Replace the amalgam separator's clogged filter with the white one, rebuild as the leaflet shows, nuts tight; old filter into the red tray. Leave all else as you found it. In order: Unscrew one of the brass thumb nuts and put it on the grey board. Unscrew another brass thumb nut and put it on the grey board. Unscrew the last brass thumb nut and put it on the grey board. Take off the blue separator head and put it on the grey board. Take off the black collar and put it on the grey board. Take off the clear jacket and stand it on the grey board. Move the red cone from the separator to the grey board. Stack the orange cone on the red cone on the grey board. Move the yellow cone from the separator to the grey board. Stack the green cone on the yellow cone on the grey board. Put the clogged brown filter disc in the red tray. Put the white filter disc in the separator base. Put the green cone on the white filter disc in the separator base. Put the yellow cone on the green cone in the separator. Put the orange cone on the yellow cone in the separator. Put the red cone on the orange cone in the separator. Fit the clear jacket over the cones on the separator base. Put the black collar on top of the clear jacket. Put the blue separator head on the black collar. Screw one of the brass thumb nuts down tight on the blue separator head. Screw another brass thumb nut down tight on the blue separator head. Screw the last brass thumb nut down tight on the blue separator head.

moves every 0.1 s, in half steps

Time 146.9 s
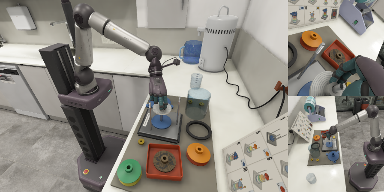C535 R517609383505600498506497400020t515528624i524564625m506564625r490543556l478542551e433519434

R490552499502500459500
R490550499503500457500
R492548500503500460500t501514497
R493550502504498471500
R496552502e519508493
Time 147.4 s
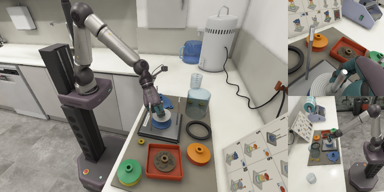C535 R516621383534594500506498400020t515528624i524564625m506563624r490543556l478542551e430517436

R499548501501500493500e525512490
R499540501
R497532503
R497528503
R497526503
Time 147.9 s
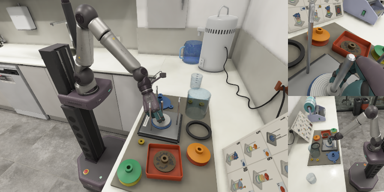C535 R516628383536593500505498400020t515528625i524564625m506563624r490543556l478542551e435520434

R497526503
R496524502m500494500
hold
R499524501
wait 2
R499512501t500507498i499497499m500496500
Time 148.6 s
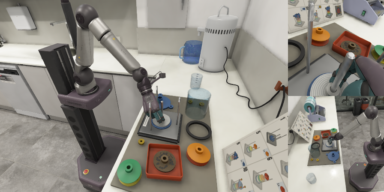C535 R516629383537593499506497400020t516528625i524564625m506564623r490543556l478542551e436520434

R499500501t500499500i500499500m500499500
R499496501t500498500i500502500m500502500
R499492501t500496500i500504500m500504500
R497474500t500489500i500511500m500511501r500499502l500499501
R497452500t500484500i500517500m500520501r500496504l500500503
